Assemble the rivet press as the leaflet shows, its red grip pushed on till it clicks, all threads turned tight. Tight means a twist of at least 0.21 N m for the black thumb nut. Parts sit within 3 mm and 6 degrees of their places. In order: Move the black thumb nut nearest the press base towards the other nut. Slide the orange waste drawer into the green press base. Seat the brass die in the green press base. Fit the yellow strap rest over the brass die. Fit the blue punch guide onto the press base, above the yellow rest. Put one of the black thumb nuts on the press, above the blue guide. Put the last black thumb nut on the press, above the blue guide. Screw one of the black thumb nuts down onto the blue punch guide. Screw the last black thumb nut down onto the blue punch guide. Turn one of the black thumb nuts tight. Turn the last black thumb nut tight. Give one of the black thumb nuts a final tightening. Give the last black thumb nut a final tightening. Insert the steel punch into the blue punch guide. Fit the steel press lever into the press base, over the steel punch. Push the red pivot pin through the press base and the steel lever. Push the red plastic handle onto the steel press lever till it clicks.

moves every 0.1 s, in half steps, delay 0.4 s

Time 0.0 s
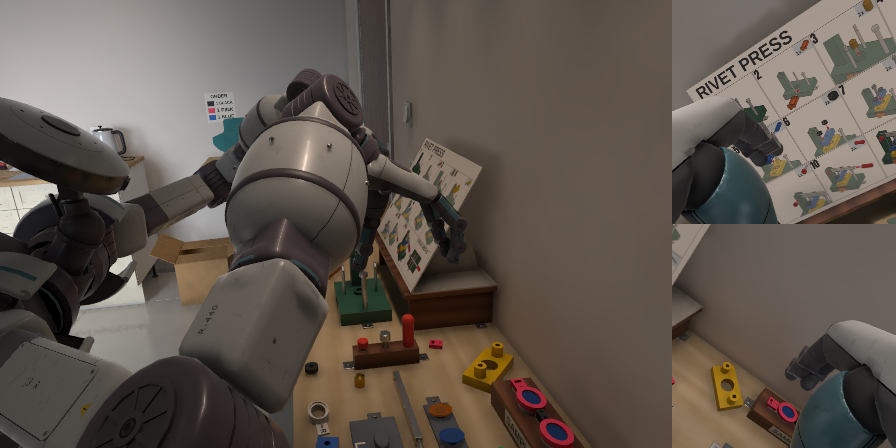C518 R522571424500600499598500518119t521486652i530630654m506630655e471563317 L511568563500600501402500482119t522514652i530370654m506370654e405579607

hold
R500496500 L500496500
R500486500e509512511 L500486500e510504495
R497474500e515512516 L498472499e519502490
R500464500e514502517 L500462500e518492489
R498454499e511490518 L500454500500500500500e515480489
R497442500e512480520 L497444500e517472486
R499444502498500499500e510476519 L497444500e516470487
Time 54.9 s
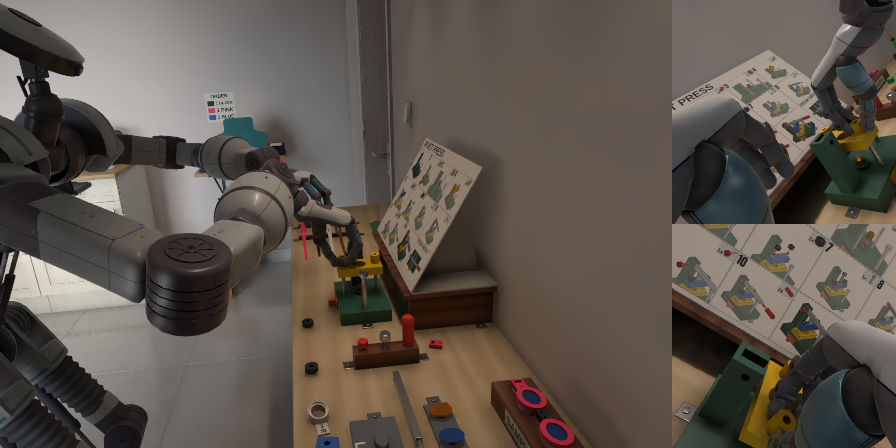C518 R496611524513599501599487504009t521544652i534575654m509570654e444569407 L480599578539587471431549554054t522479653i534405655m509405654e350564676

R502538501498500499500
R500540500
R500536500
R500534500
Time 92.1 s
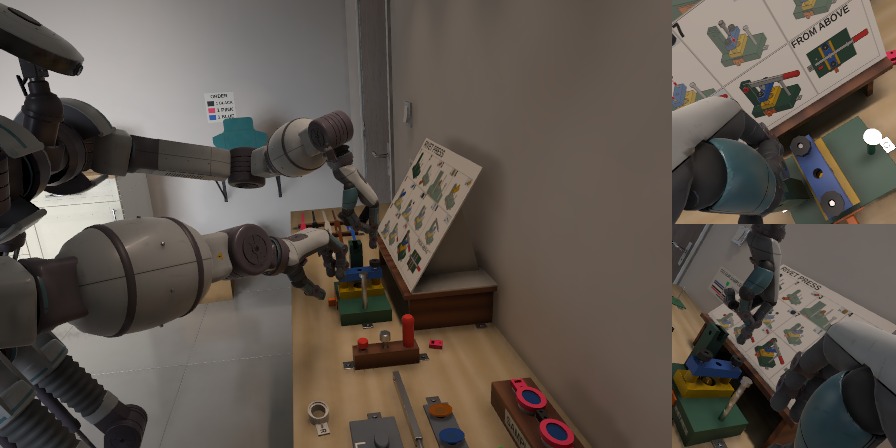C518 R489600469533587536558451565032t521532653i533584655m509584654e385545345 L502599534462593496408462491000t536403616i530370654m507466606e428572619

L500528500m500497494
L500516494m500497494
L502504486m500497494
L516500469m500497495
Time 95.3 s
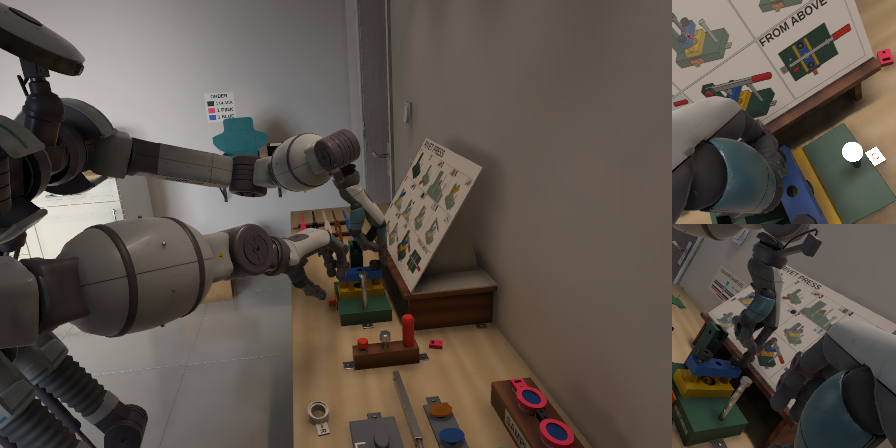C518 R489600469533587536558451565032t521532653i533584655m509584654e385545345 L504608523462593497408462491000t536399611i529361650m507450580e430577611

L541502529
L552502497
L549502468
L522502443
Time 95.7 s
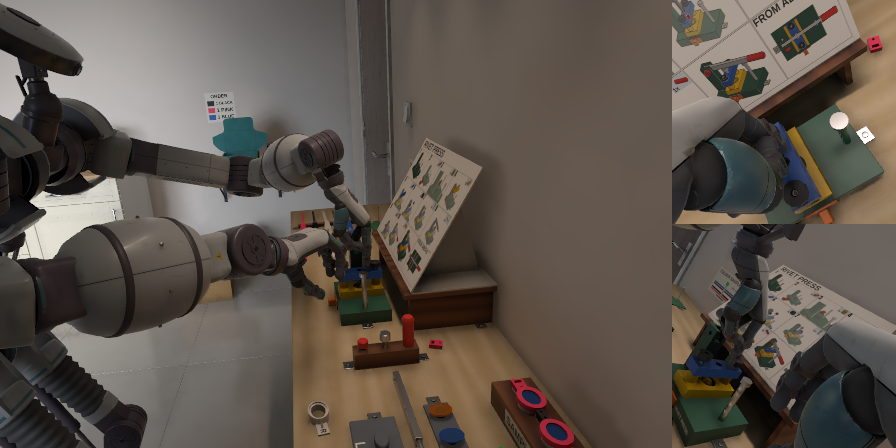C518 R489600469533587536558451565032t521532653i533584655m509584654e385545345 L498608531463593497408463491000t537402613i536375655m507450580e426577619

L492500433
L458502448i507509503e500506494
L439500485
L453496531i501508502
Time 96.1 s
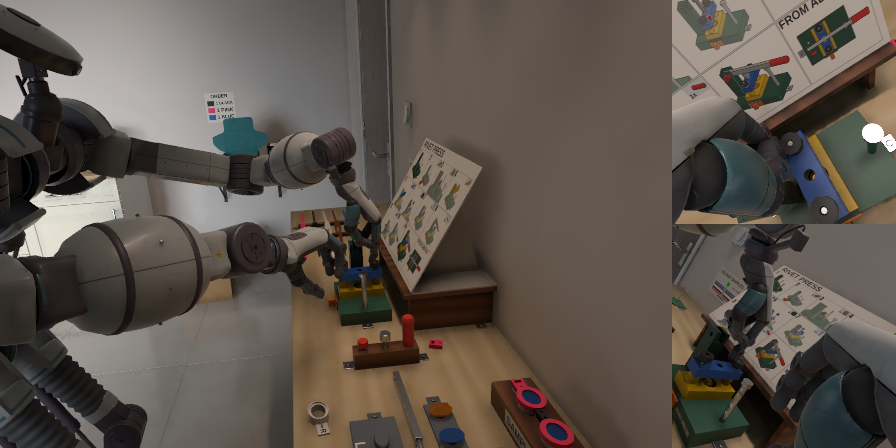C518 R489600470533587536558451565032t521532653i533584655m509584654e386545345 L505608531462592496408462488000t535403614i529374654m507450580e430576613

L482500555
L518502550
L541502532
L534500521
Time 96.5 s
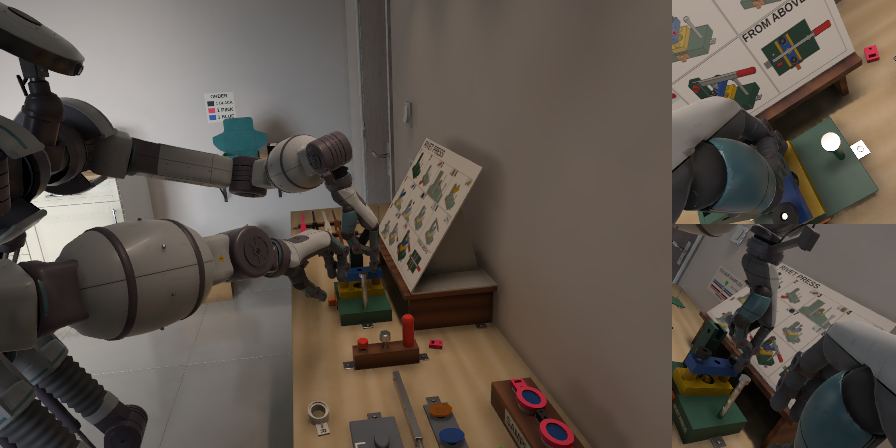C518 R489600468533587537558451565032t521532653i533584655m509584654e385545345 L498608523463593497408463491000t537401613i536372654m507450580e428577615

L520500520
L508500512
hold
hold
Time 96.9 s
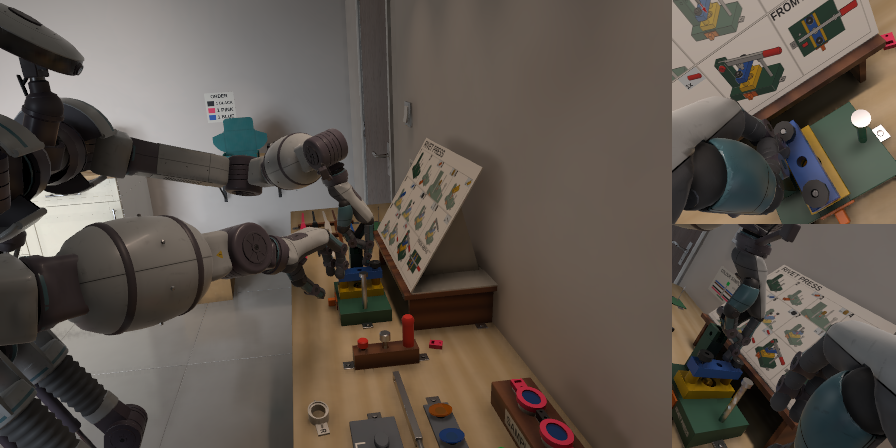C518 R489600469533587536558451565032t521532653i533584655m509584654e386545345 L501608533462593497408462491000t536403614i535380656m507450580e426576619

hold
Li497500500
Li494499500
Li494499500
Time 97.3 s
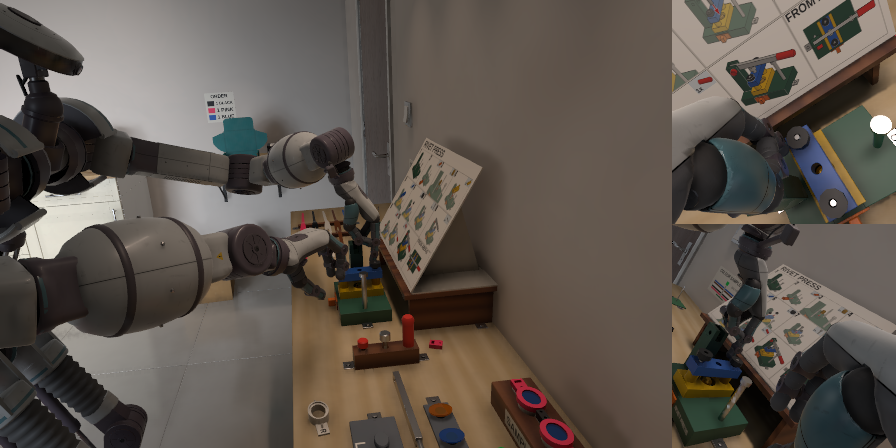C518 R489600469533587536558451565032t521532653i533584655m509584654e385545345 L503608535462593497408462491000t536401613i537375655m507450580e426576619

Li496499500
Li498500500
hold
Li499503501
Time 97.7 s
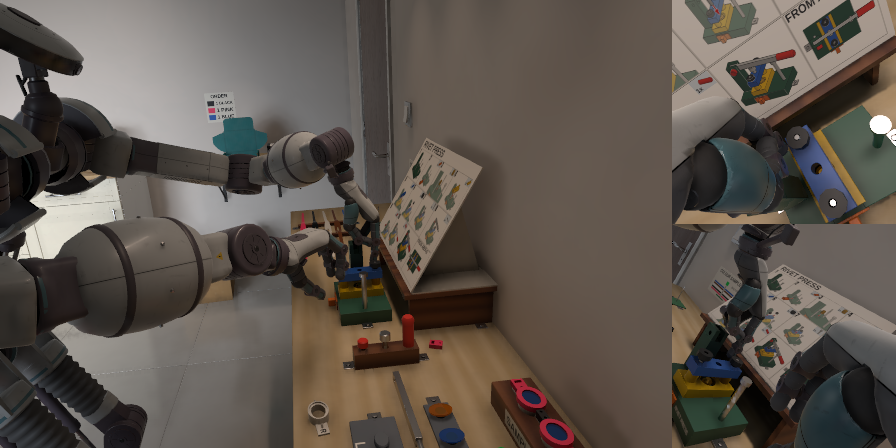C518 R489600469533587536558451565032t521532653i533584655m509584654e385545345 L503608535463593497408462491000t536401613i533371654m507450580e426576619

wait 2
L498500493
L500500484
L515500470
L528500458
L516500448i499504501e525492461
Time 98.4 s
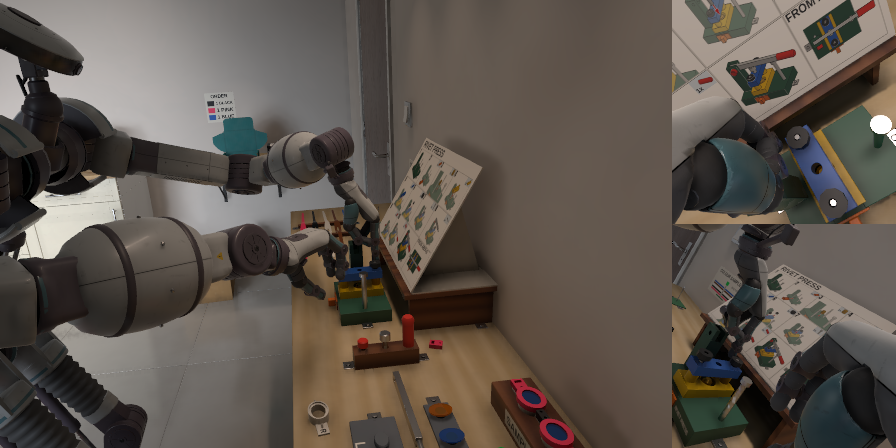C518 R489600469533587536558451565032t521532653i533584655m509584654e386545345 L503608535463593497408462491000t536402613i531367652m507450580e426576619

L490500444500502500500i502507503
L462500462i503513504
L444500489i503518506
L451500524i501519505
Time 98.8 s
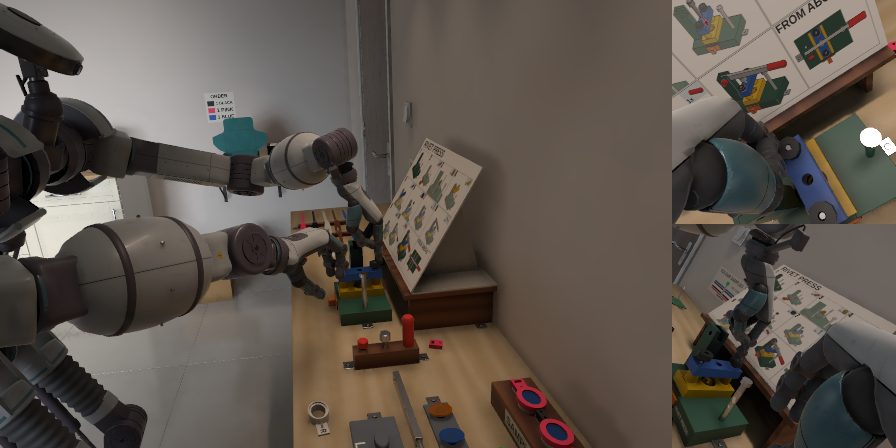C518 R489600469533587536558451565032t521532653i533584655m509584654e386545345 L506608529462593496408462490000t536402613i528366652m507450580e430575612

L471500546i499508502
L504502551i498500500
L532502540i498495498
L546500511i499496499
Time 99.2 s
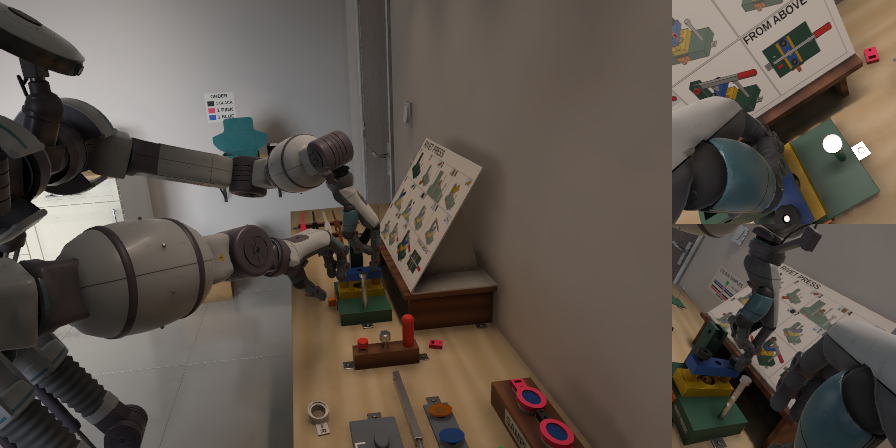C518 R489600468533587537558451565032t521532653i533584655m509584654e385545345 L498608523463593497408463491000t536402614i532373655m507450580e428577614

L547498485i499497499
L532500459i500501500e527488462
L510500445i502504501
L476500451i504509503
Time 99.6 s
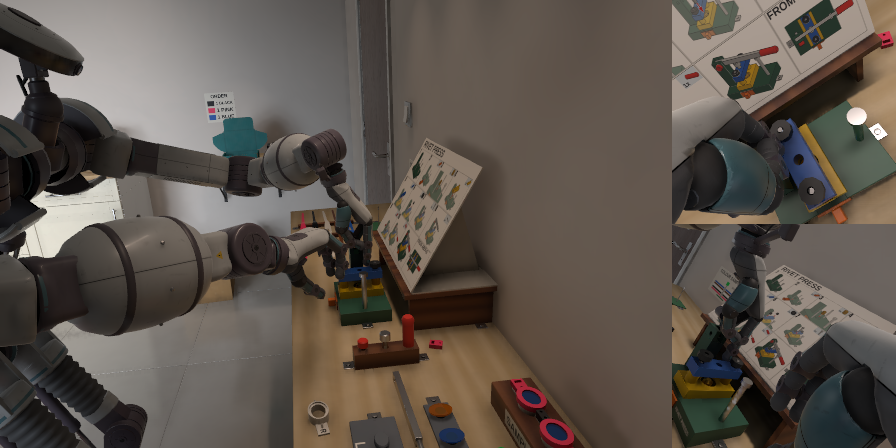C518 R489600469533587536558451565032t521532653i533584655m509584654e386545345 L500608532462593497408462491000t536402613i530373654m507450580e427577618

L451500468i506513505
L443500502i504518506
L454498532i500517505
L487500549i498505501
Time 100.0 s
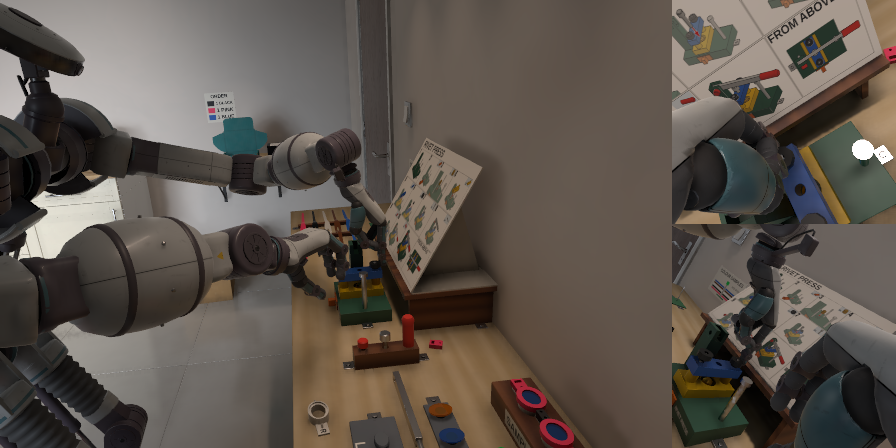C518 R489600469533587536558451565032t521532653i533584655m509584654e386545345 L506608525462593497408462490000t536402613i529365651m507450580e431576611

L517502548i497499500
L540502527i498496499
L550500500i499497499
L540500471i499498499e524486465
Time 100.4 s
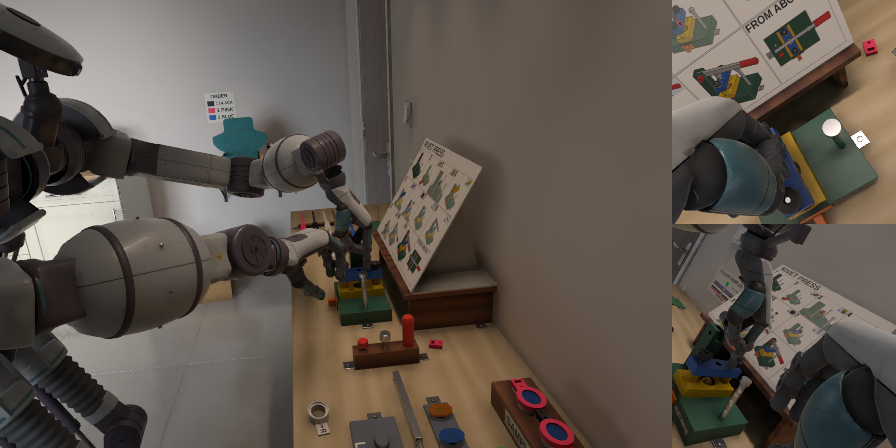C518 R488600469533587536558451565032t521532653i533584655m509584654e385545345 L496608527463593497408463491000t537404615i533374655m507450580e427578617

L523498451i501501500
L491498445i504502501
L464502453i506507503
L446502483i507514505
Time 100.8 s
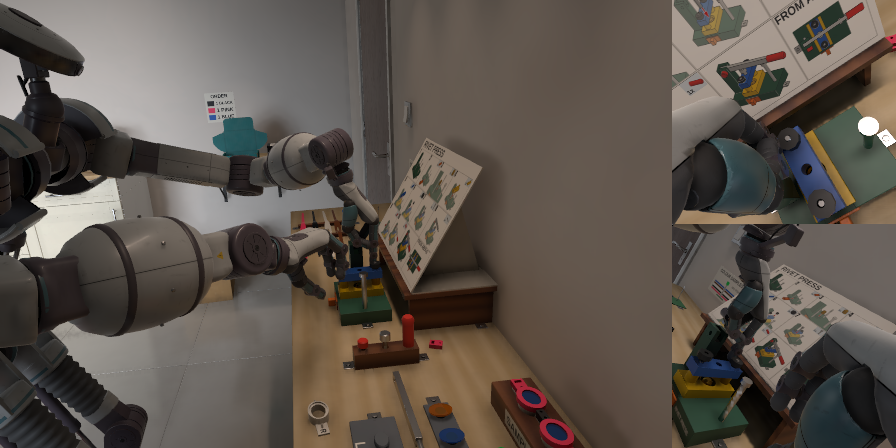C518 R489600469533587536558451565032t521532653i533584655m509584654e386545345 L505608531462592497408462490000t536402614i528368653m507450580e429576615

L443500512i503520506
L457498513i499511503
L473498501i497500500
L484480494i497496499
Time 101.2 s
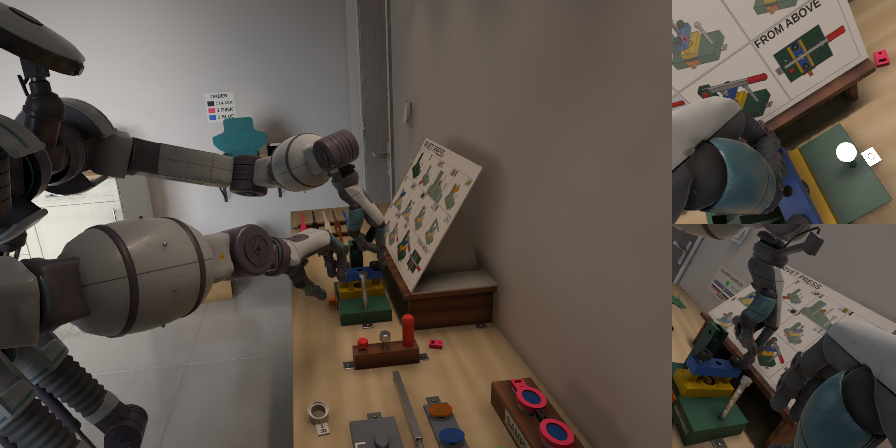C518 R489601469533587536558451565032t521532653i533584655m509584654e385545345 L502608522463593497408462491000t536401613i532367652m507450580e430577612

L484462500e505474510
L462468517i499500500e493456542
L436488535e474468562
L427502543e461494561
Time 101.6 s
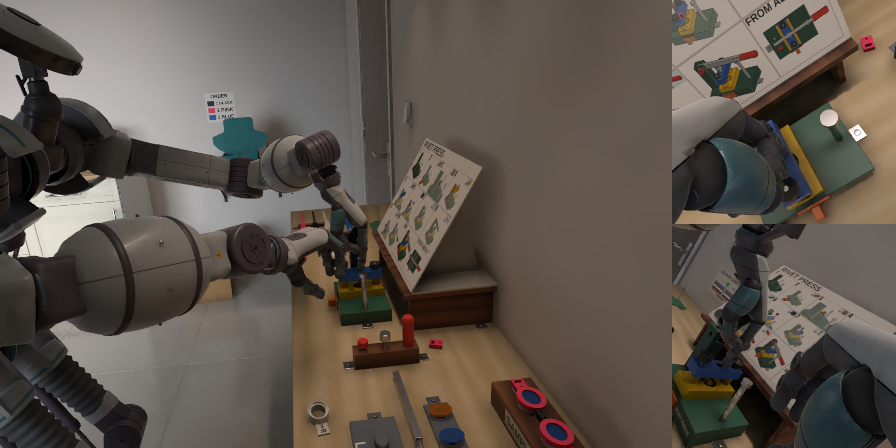C518 R489600469533587536558451565032t521532653i533584655m509584654e385545345 L494608524463593497408463491000t536402614i532372654m507450580e428578616

L436510538e460508550
L462526523
L486536507
L498526499
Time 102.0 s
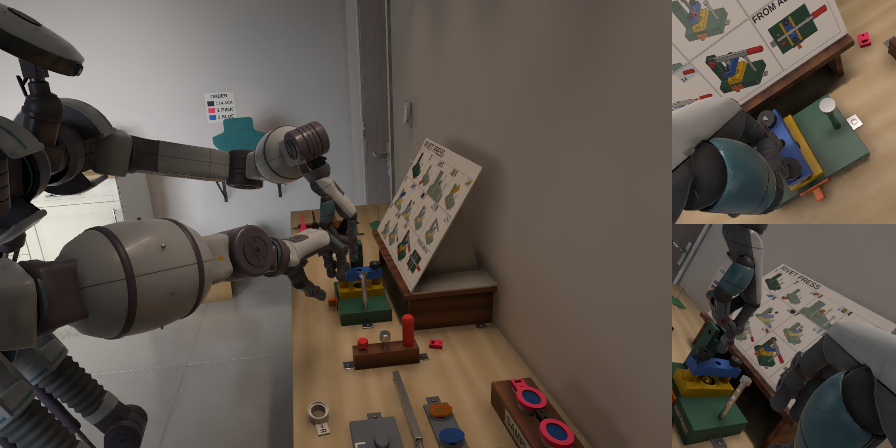C518 R489600469533587537558451565032t521532653i533584655m509584654e385545345 L485603529463593497408463491000t536402613i530368653m507450580e423572626

hold
L500500500
hold
hold
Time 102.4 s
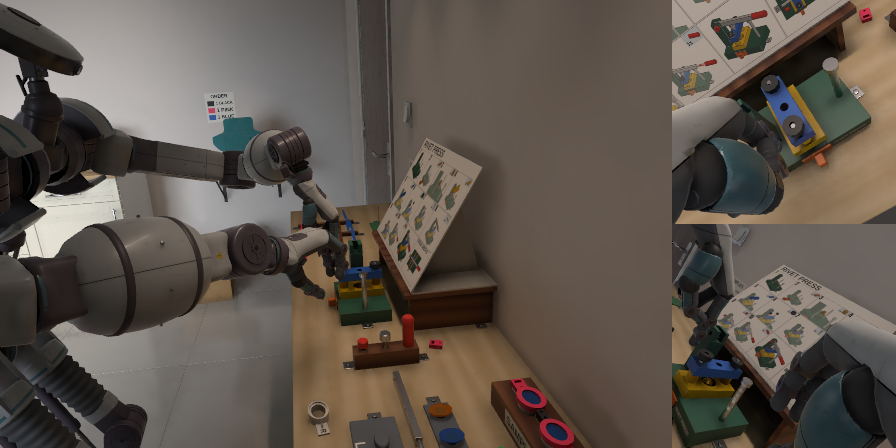C518 R489600469533587536558451565032t521532653i533584655m509584654e385545345 L478608533463593497408462491000t536402613i530368653m507450580e419575630

L504500493
L510498485
L531498482
L548500481
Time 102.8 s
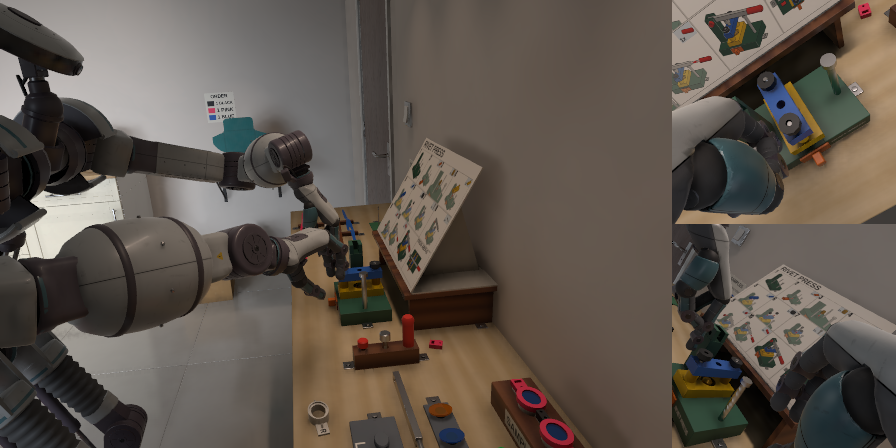C518 R489600469533587536558451565032t521532653i533584655m509584654e385545345 L478608533462593497408462491000t536402613i530368653m507450580e419575630

L541500464
L519500447i503503501
L483500446i505507503
L454500461i507514505e504504493
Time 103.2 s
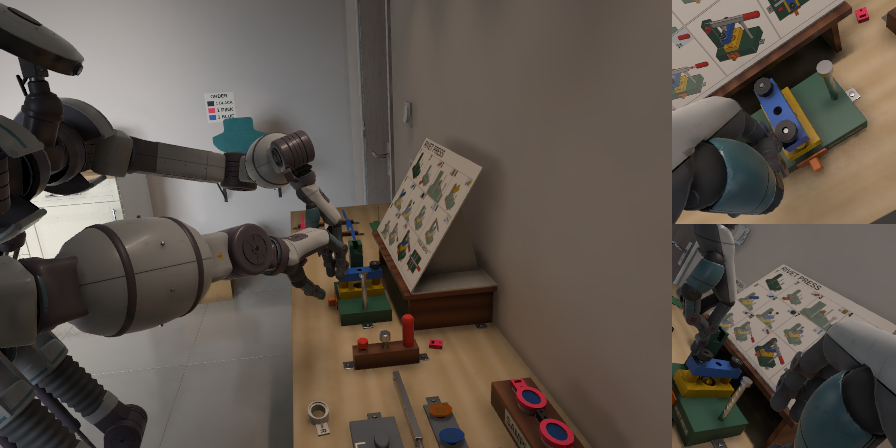C518 R489600469533587536558451565032t521532653i533584655m509584654e386545345 L482608530462592497408462491000t536402614i529369653m507450580e422575625

L442500498i504520506
L453498534i500518505
L484500552i497503501
L517502551i497497499
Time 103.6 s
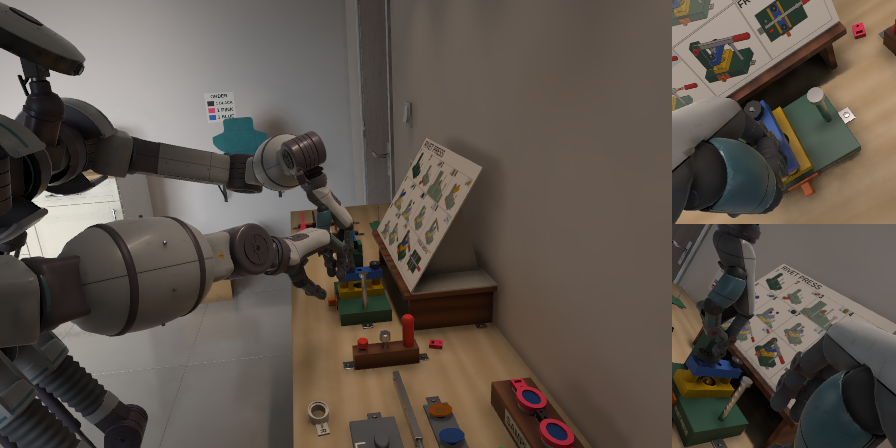C518 R489601469533587536558451565032t521532653i533584655m509584654e386545345 L484608521462593497408462491000t536401613i532366652m507450580e426576619

L543502526i497497499
L552500497i498497499
L540498466i499497499
L520498446i502497499
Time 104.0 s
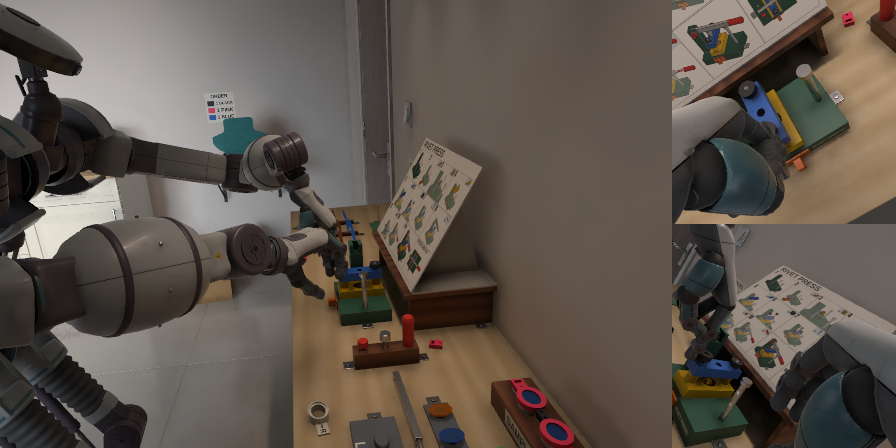C518 R489600469533587536558451565032t521532653i533584655m509584654e385545345 L478608529463593497408463491000t536403615i531373654m507450580e421576627

L486500446i506502501e519500472
L456500462i508510504
L444498497i507517506
L453500531i502521506
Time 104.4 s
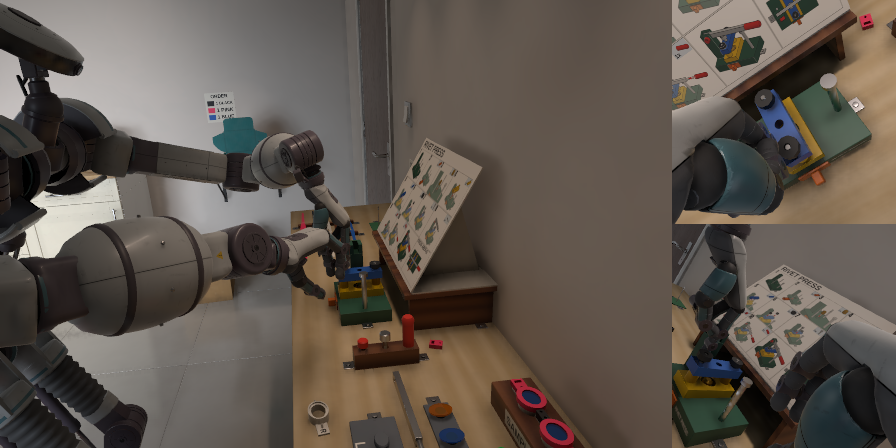C518 R489600469533587536558451565032t521532653i533584655m509584654e386545345 L486608527462592497408462490000t536401613i526365651m507450580e425576621

L484500549i498507502
L515502550i496500500
L543500526i496497499
L552500497i498497499
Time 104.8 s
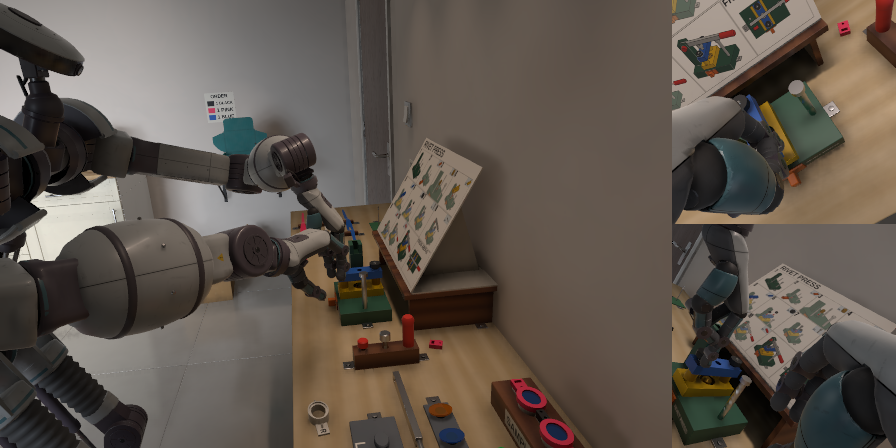C518 R489600468533587536558451565032t521532653i533584655m509584654e385545345 L478608522463593497408463491000t537403615i534371654m507450580e424576623

L540500466i499497499
L517500446i502496499e529496459
L484500445i505501501e519500472
L457498461i507510504
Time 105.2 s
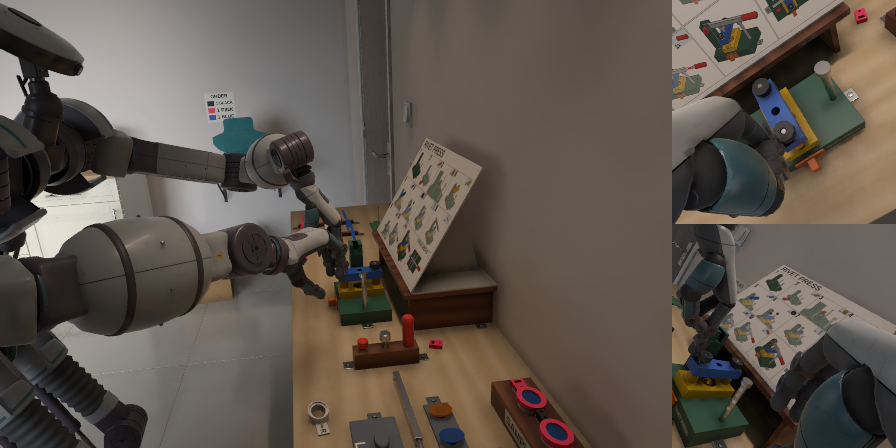C518 R489600469533587536558451565032t521532653i533584655m509584654e386545345 L482608530462592497408462491000t536403615i529372654m507450580e423576625

L446500496i506518506
L453500531i502517505
L484498549i498507502
L515500550i496499500
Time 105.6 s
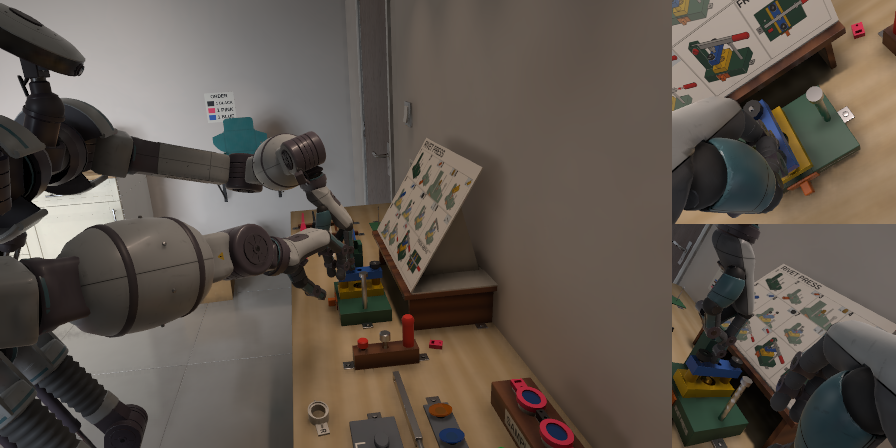C518 R489600469533587536558451565032t521532653i533584655m509584654e385545345 L484608521462593497408462491000t536400612i531363651m507450580e426576619

L542502525
L552502497i497497499
L543500465i498496498
L520500446e529494459
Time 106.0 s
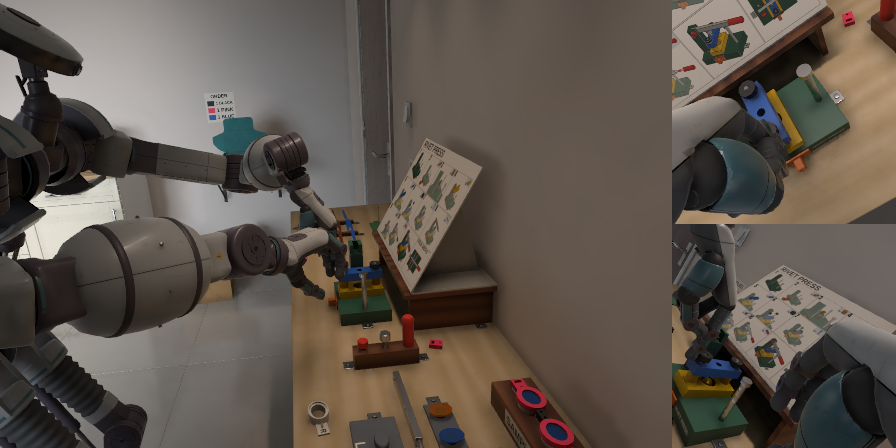C518 R489600469533587536558451565032t521532653i533584655m509584654e385545345 L477608528463593497408463491000t536401613i533374655m507450580e421576627

L484500445i505500500
L454500461i509505503
L441500495i509514505
L451498529i504519506
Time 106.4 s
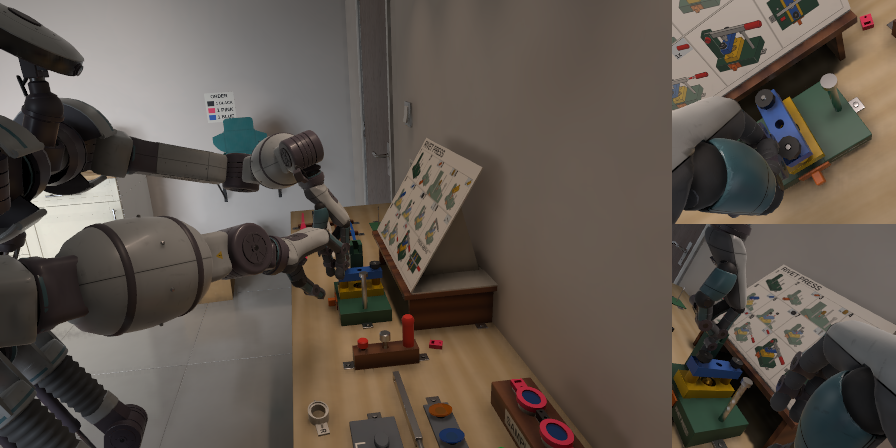C518 R489600469533587536558451565032t521532653i533584655m509584654e386545345 L486608527462592497408462490000t536402614i526367652m507450580e425575621

L483498548i499509503
L511502552i496500500
L514502539i495498499
L500500524i496499499
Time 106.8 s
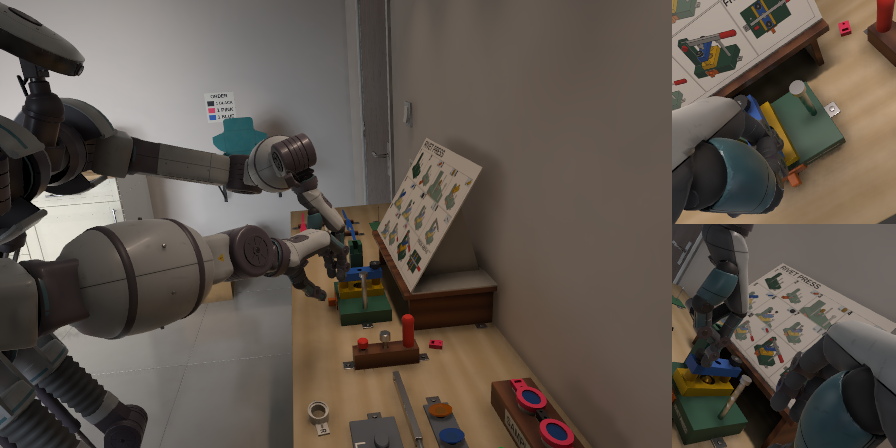C518 R489600468533587537558451565032t521532653i533584655m509584654e385545345 L478608522463593497408463491000t537401613i535371654m507450580e424577623

L494500510
Li499500500
L499500502
hold
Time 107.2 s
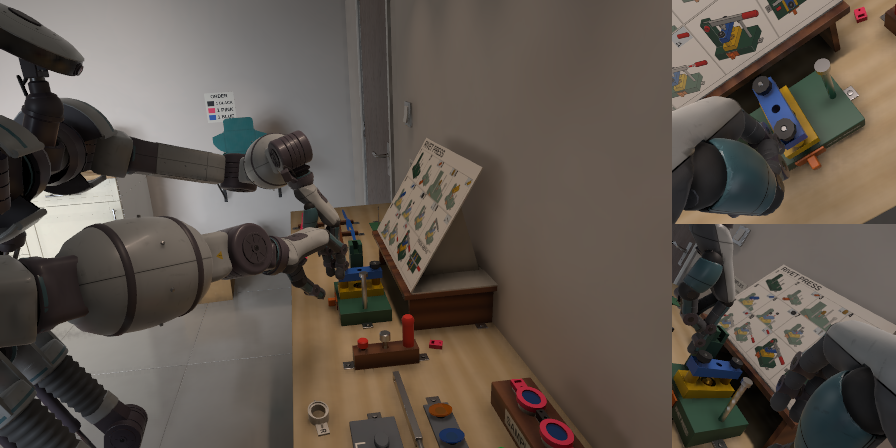C518 R489600469533587536558451565032t521532653i533584655m509584654e385545345 L478608532462593497408462491000t536403615i531370653m507450580e420576629

hold
hold
L504500493
L509500487
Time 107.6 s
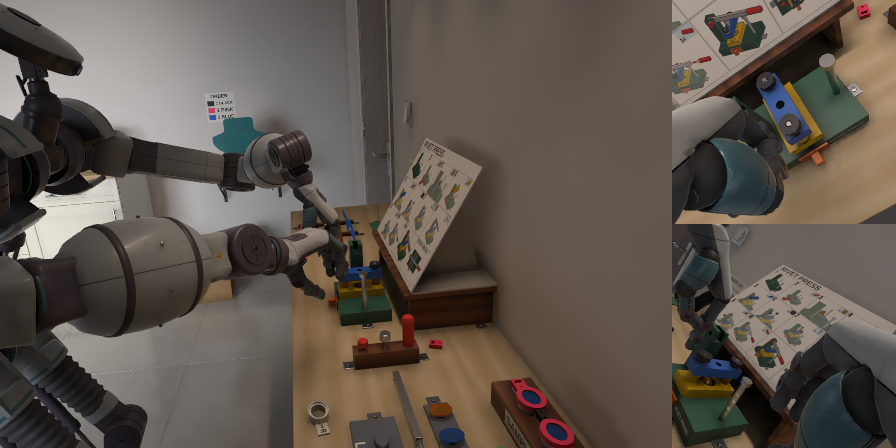C518 R489600469533587536558451565032t521532653i533584655m509584654e385545345 L478608533462593497408462491000t536402614i530368653m507450580e419576630

L530500483e520490480
L548500481
L543500465i500503501
L520500449i503503501
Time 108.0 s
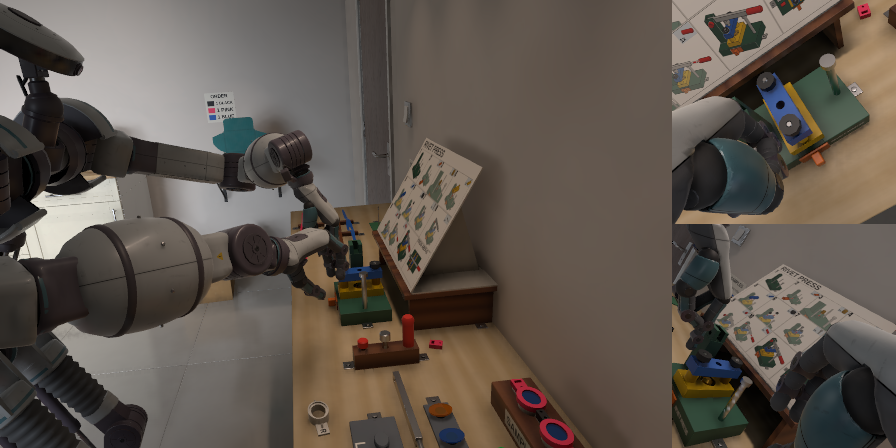C518 R489600469533587536558451565032t521532653i533584655m509584654e385545345 L478608531462593497408462491000t536402614i530368653m507450580e420576628

L486500446i506506503
L457500458i508512504
L444500492i506518506
L451498527i501516504
